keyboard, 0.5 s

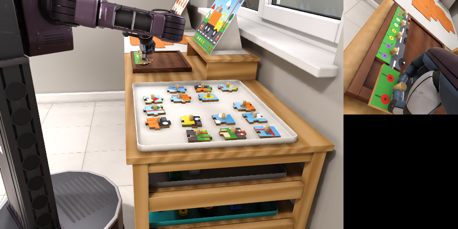R -115 360 1325, 0 100 0, 6 0 100, 3, tips 15 27 90, 15 48 92, 6 37 54, -8 35 49, -18 35 44. Base. Camera 1161, 1 43 90, 100 -2 0

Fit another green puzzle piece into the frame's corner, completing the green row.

> a9 f18 w24 x3
